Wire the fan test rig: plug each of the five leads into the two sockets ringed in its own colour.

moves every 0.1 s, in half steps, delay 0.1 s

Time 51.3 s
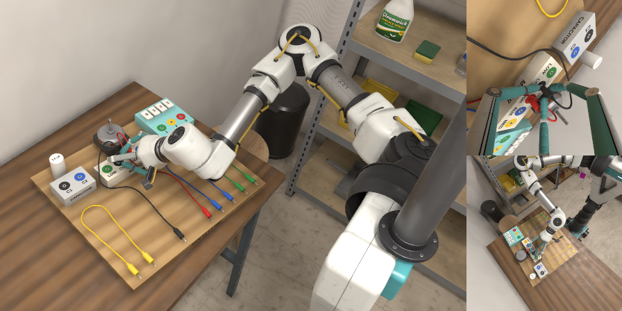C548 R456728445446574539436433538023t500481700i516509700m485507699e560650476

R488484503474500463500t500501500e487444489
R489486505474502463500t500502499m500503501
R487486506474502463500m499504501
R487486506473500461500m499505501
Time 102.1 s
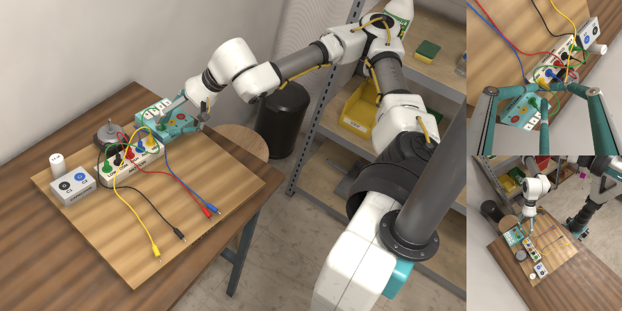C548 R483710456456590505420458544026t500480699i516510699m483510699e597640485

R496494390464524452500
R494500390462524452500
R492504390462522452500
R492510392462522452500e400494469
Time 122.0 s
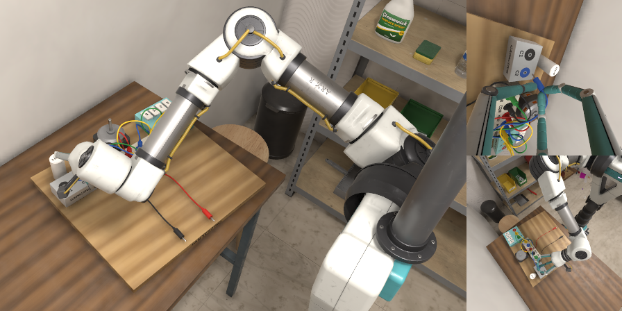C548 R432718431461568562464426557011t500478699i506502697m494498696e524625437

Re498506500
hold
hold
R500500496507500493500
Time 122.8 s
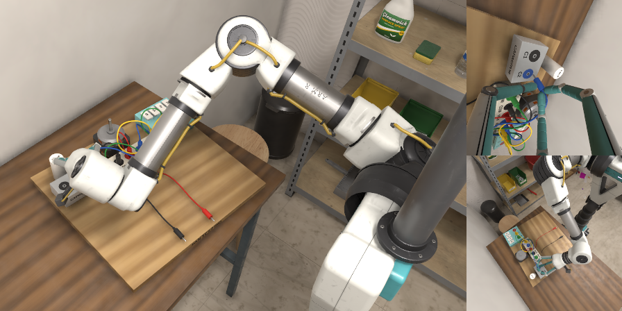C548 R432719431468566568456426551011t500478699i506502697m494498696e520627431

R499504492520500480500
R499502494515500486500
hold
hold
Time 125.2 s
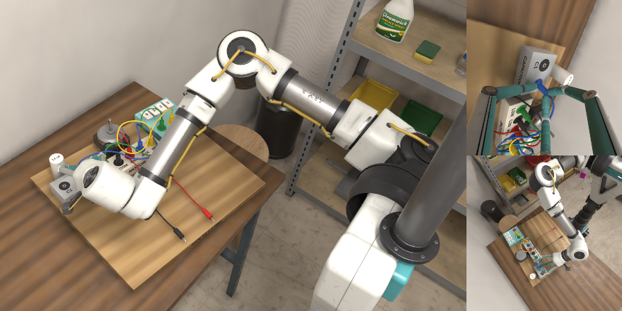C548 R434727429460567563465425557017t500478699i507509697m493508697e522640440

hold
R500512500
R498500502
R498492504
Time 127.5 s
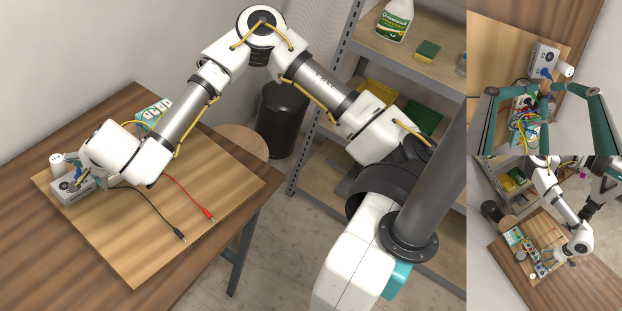C548 R446713423473586543451449571026t500481699i517510699m483510699e533627451

R579480471451494461500
R579490471451494461500
R579498473451494459500
R581508473449494459500
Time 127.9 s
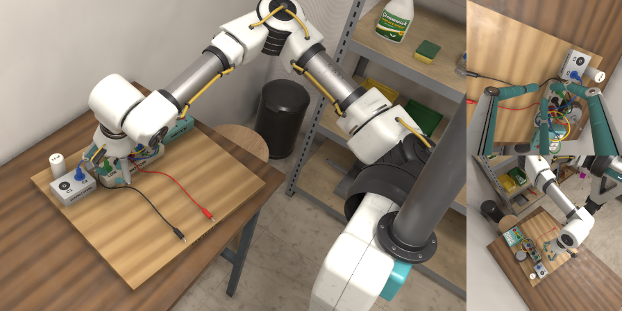C548 R463711416497599511440489579026t500481699i516510699m483510699e541628459

R579516473449494461500
R578524475451494461500
R576532475451494461500e517560526
R572542478451494459500e510566519
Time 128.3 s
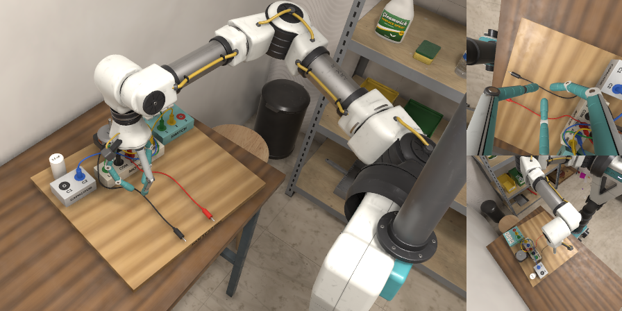C548 R477714410517597484438523575025t500481699i516510699m483510699e545637465

R568550478451494461500
R560564481451494461500
R551574484454494463500
R537580488465496472500
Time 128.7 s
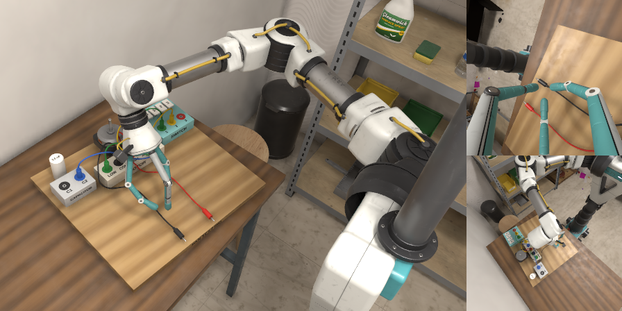C548 R490723405539582458445558561025t500481699i516510699m483510699e546652467

R525576491480498482500
R515552492491498491500
hold
R502506498500500500500
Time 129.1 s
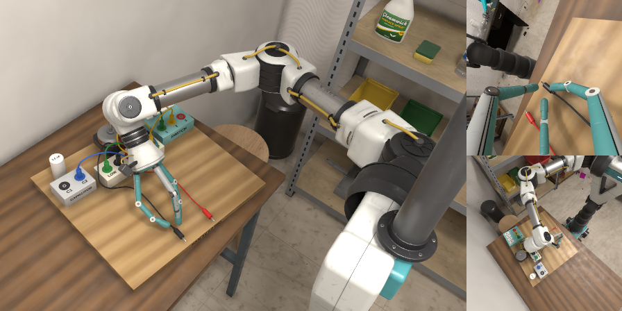C548 R495734403549570448452571551025t500481699i516510699m483510699e545661466

hold
hold
R500514496502498500500t500502500i498498500m502499500
R500528496t500503499i496497499m504497499
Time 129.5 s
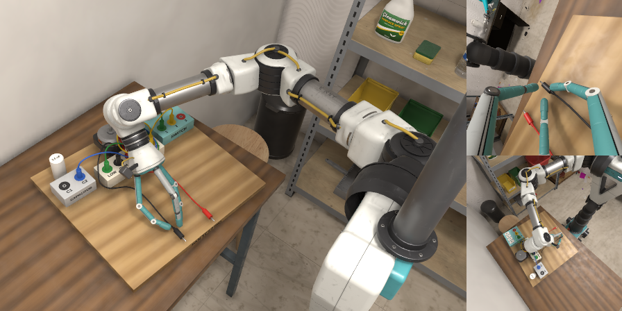C548 R495734403548571448452571551025t500481699i516510699m483510699e545661466

R502536496t500515495i481489493m519489493e491516491
R502532496t500502500i499500500m502499500
R502520498t500508498i490494497m510494497
Rt500494503i508506504m493506504
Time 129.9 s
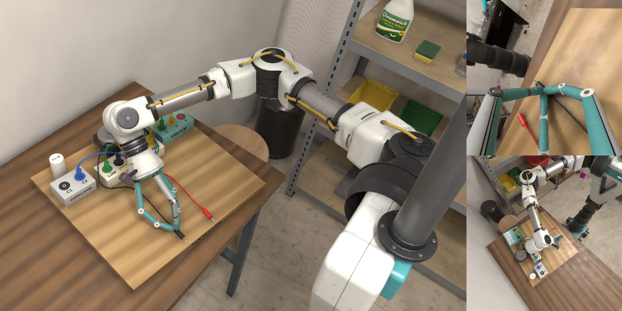C548 R495740403549571449451571551006t500489698i508503697m492503697e544664465

Ri507506503m494506503
R502504496t500496502i508507503m493507503
Rt500497501i509508503m493508503
Rt500492500i484493493m516493493
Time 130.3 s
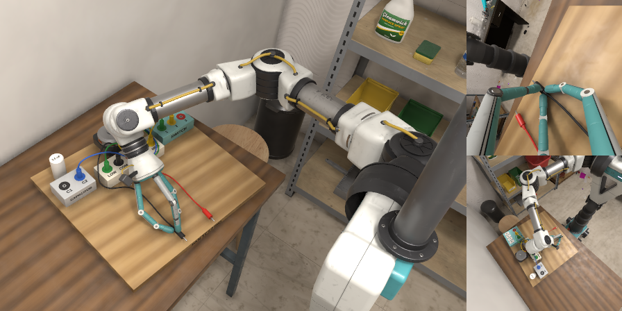C548 R495740403549571449451571551010t500485700i509503698m491503698e544664464

Rt500490500i479491491m521491491
Rt500496499m519493491
Rt500501500i482497493m518498493
Ri483499494
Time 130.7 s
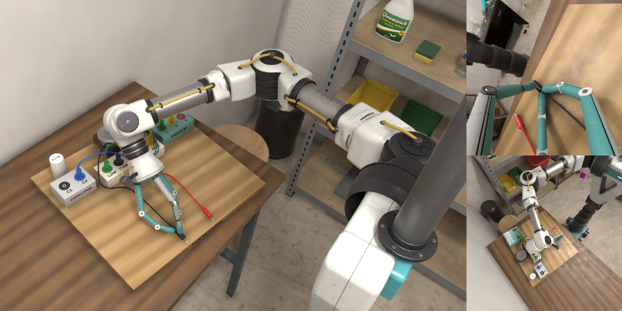C548 R495741403549571449451571551012t500477699i507498696m493498696e544664464

hold
hold
hold
hold
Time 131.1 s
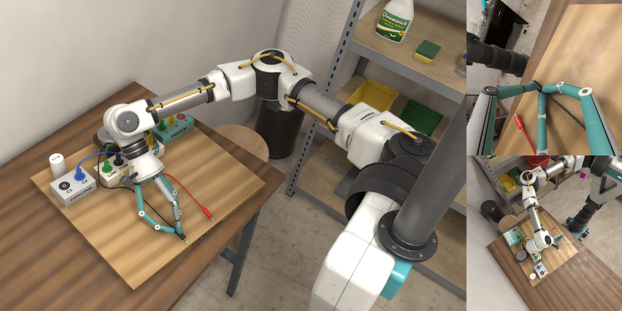C548 R495741403549571449451571551011t500478700i507498696m493498696e544664465

hold
R494472499502500502500
R488446501507500505500
R476422503520502516500
R466414502533504528500
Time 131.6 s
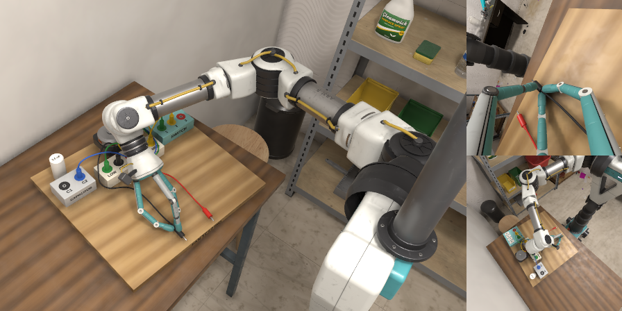C548 R492734404546575452449567555011t500478700i507498696m493498696e544659465

R452412503544506535500e505400506
R444418506549506539500e497398494
R436426507549506539500
R430432508549506539500
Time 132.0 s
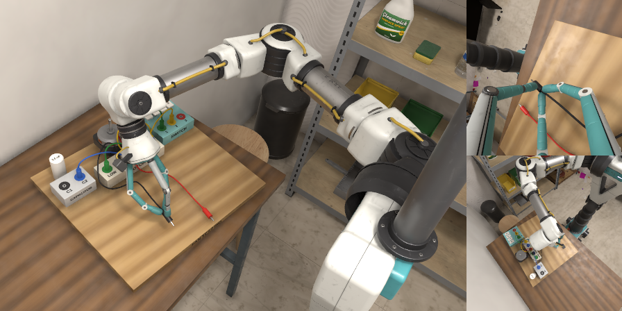C548 R483723406529591472441541569011t500478700i507499696m493498696e544641465

R428440508549506539500
R425446510549506539500
R423452511549506539500
R421458511549506539500
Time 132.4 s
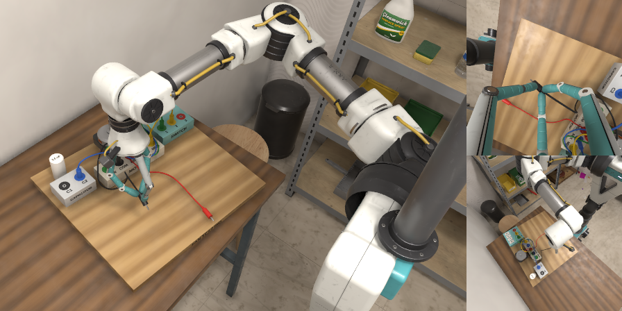C548 R469713411506600500438504578011t500478700i507499696m493498696e541629459

R419464511549506539500e466454449
R417472511549506539500e461458442
R415478512549506541500e457474440
R413484514549506541500e452484435
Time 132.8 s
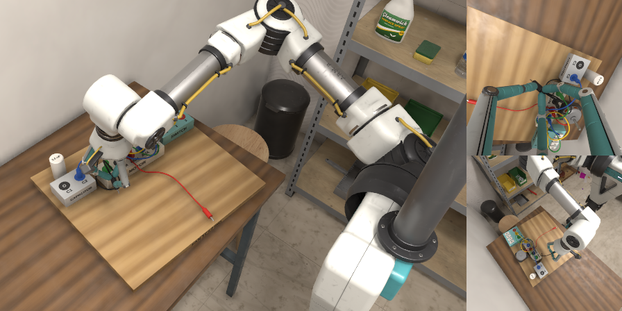C548 R453707415484594529445467576011t500478700i507499696m493498696e534622449

R413496514549506541500
R411510514549506539500
R411534514540504532500
R417554515527502523500
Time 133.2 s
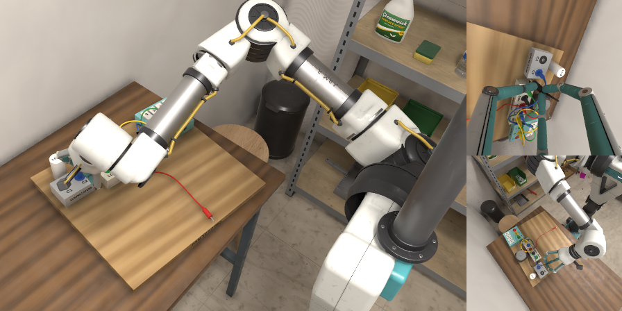C548 R434707421464574558460432562011t500478700i507499696m493498696e524624437

R439564513e462556464
R465566508507500505500
R486544502
hold
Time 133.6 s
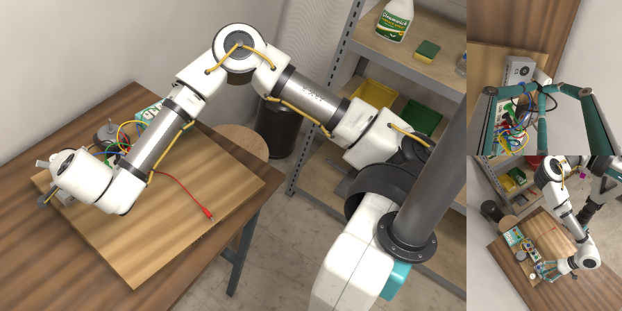C548 R425718423461568563464426558011t500478700i507499696m493498696e519633432

R500504500
R502500498
hold
hold
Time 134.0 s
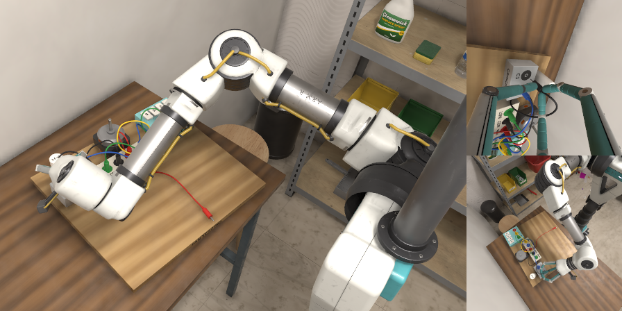C548 R425718423461568563464426558011t500478700i507499696m493498696e519633432

R502506496496500500500
R502514496492500501500
R502516496
R502514498496500500500
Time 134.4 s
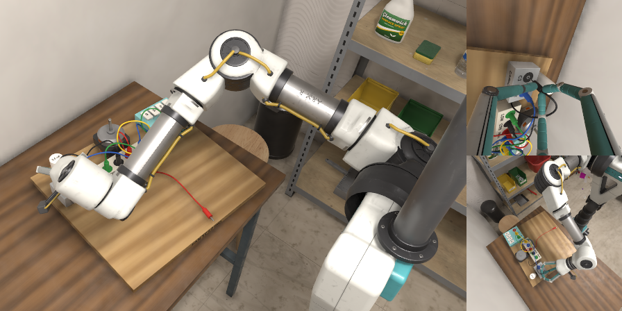C548 R425721423461570560465428560011t500478700i507499696m493498696e519635433

R502512496
R503514494
R503518494
R503522494
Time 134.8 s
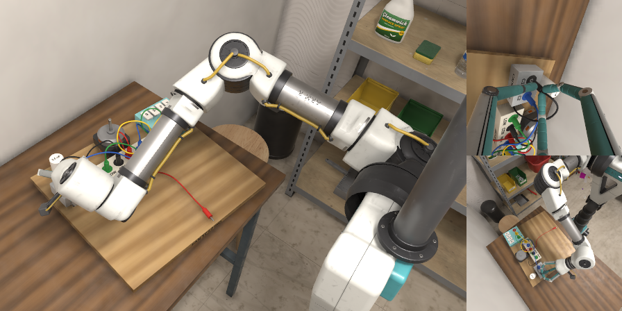C548 R425724422461570560465428560011t500478700i507499697m493499696e519636433

R503524494
R503526492e495514494
R503526492e495512494
R503528492
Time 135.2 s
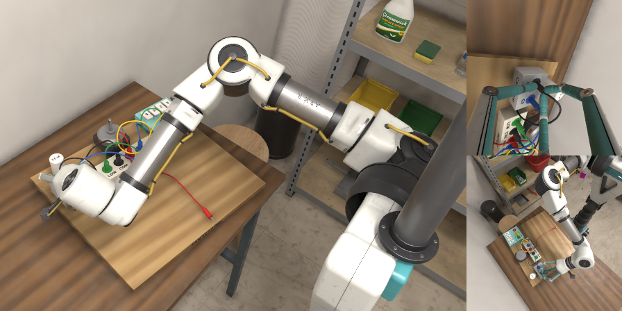C548 R426726422460569560465428560013t500478700i507504697m493504696e518638433

R503526492
R503530494
R503530494i483489493m518489493
Ri483489493m518489493
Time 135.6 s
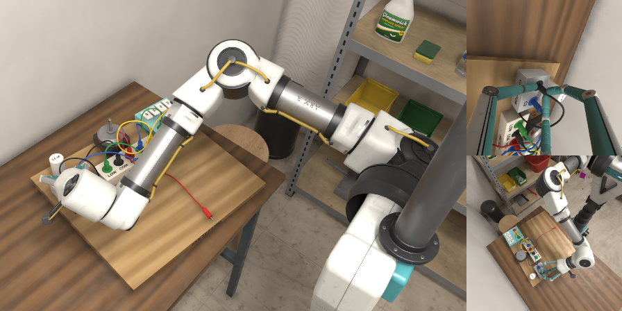C548 R426727421460569561466427560017t500478700i507509697m493509697e517640432

R502516498m515490494
R498502502
R496494504
R498490504
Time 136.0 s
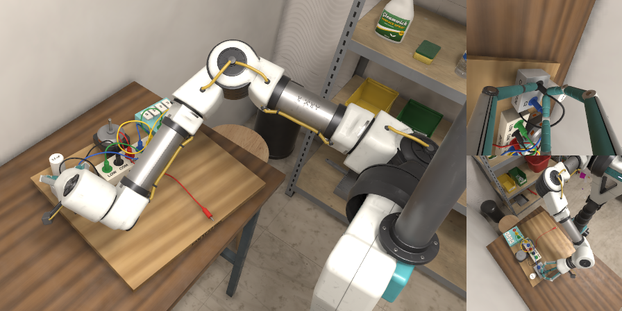C548 R425726422460569560465428560013t500478700i506505697m492505697e518639432

R500492502
hold
hold
Rm515496494
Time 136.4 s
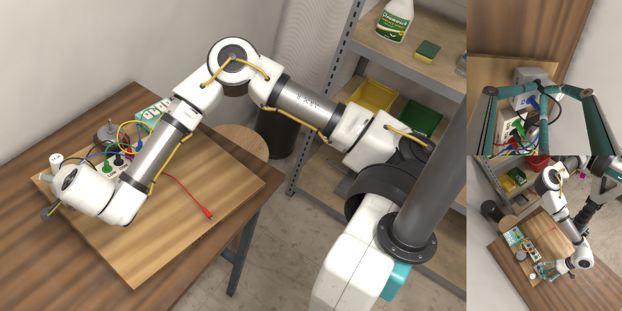C548 R425726422461570560465428560012t500478700i507502697m493502696e518638433

Rm515495494
R502498496t500503500i511508503m490508504
R502496496i513510503m488509504
R503492494i513510503m487510504
R503486492i504502501m497502501
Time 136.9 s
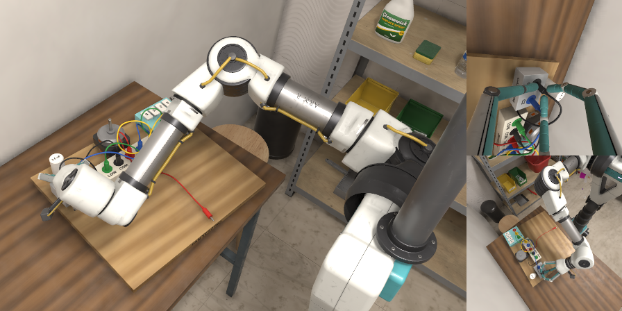C548 R425726422461570560465429560026t500481700i517510700m483510700e518638433

R507478491i498498500m502499499e502484498
R519460490498500498500m503498499e511466507
R535444488493500495500
R561434491478498484500
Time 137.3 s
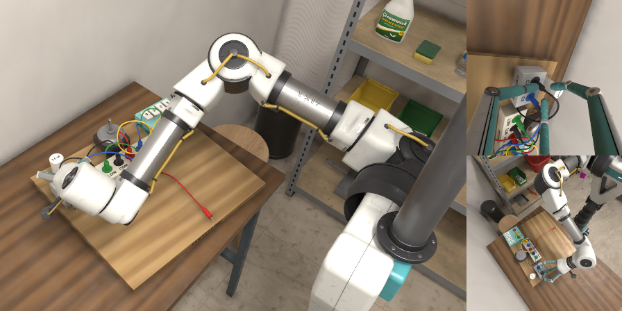C548 R427721420461571559464429561026t500481700i517510700m483510700e520633434

R584438497463498472500
R599446503454496465500
R607458504450496463500e581472592
R611472506449496461500e580486586
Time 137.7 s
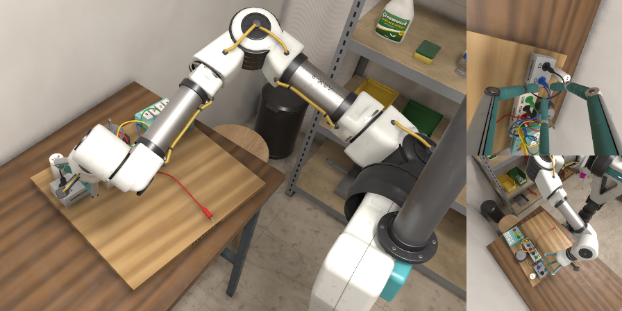C548 R443712419472587542454450573026t500481700i517509700m483510700e532625449

R614482507449496461500e580500582
R612492508447496462500
R612500510447496462500
R612508512447496462500
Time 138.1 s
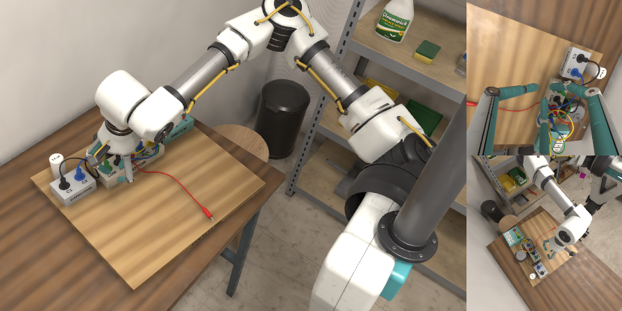C548 R464710419492599512445486582026t500481700i517509700m483510700e547627463

R612514512449496461500
R608520512449496461500
R608530512449496461500
R604540512449496461500
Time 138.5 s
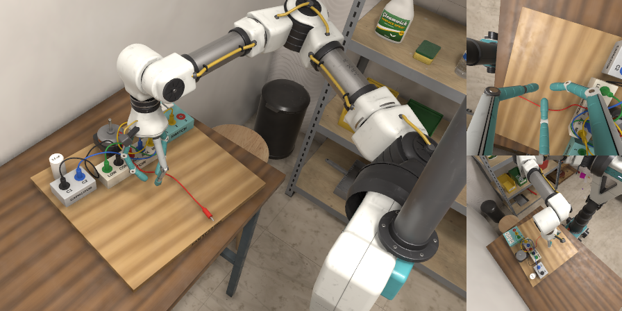C548 R485713419515597481444524579026t500481700i517509700m483510700e558636473

R602550513449496461500e544568531
R594564510449494461500
R583576509452496463500
R563582505465496474500
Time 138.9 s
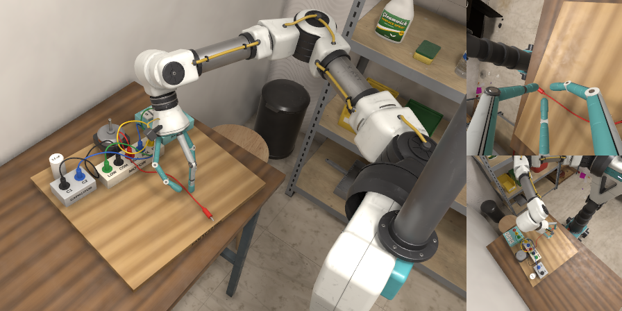C548 R504722420536581453451559564026t500481700i517509700m483510700e565649478

R543578503482498486500
R522552498
hold
R502506498
